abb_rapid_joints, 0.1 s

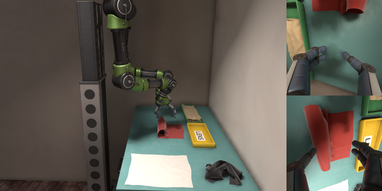R joints -40 -2 88 16 -104 42, 346 12 896, 26 0 -97, 97 -1 26, 90, tips 0 -54 146, 12 53 147, -12 53 147. L joints 0 -15 99 0 -111 0, 344 222 895, 24 0 -97, -97 0 -24, 39, tips 0 29 145, 12 -27 147, -12 -28 147. Torso joints 828. Base. Camera 266 -1498 1491, -5 96 -28, 100 5 -1
T_ROB_R: MoveAbsJ [-40.2,-2.4,88.1,16.4,-104.3,42.1], vmax, fine, tool0;
T_ROB_R: g_MoveTo 90.1;
T_ROB_R: Set_thumb [0.0,-54.2,145.6];
T_ROB_R: Set_index [11.5,53.0,146.7];
T_ROB_R: Set_middle [-11.5,52.9,146.8];
T_ROB_L: MoveAbsJ [0.2,-14.7,99.4,-0.1,-110.8,-0.4], vmax, fine, tool0;
T_ROB_L: g_MoveTo 38.9;
T_ROB_L: Set_thumb [0.0,28.5,145.2];
T_ROB_L: Set_index [11.5,-27.4,146.5];
T_ROB_L: Set_middle [-11.5,-27.5,146.8];
Set_torso [828.1];
Set_base [0.0,0.0,0.0];

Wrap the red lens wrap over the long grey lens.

T_ROB_R: MoveAbsJ [-42.0,-3.9,87.4,17.0,-101.8,43.2], vmax, fine, tool0;
T_ROB_R: g_MoveTo 89.6;
T_ROB_R: Set_thumb [0.0,-54.0,145.6];
T_ROB_R: Set_index [11.5,53.4,146.7];
T_ROB_R: Set_middle [-11.5,53.2,146.7];
T_ROB_L: g_MoveTo 38.7;
T_ROB_L: Set_thumb [0.0,28.3,145.1];
T_ROB_L: Set_index [11.5,-27.7,146.3];
Set_base [0.0,-0.1,0.0];
